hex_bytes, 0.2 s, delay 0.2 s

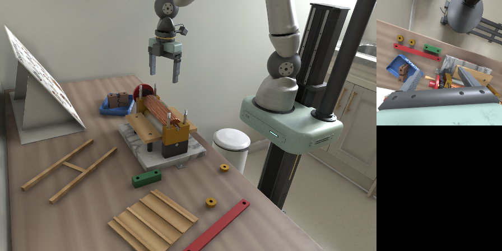R -59 337 917, 0 100 -1, 80 0 -59, 94. Base. Camera 506, 4 50 86, 100 -8 0

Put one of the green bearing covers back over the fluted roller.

86D787A137F4801962250800800800
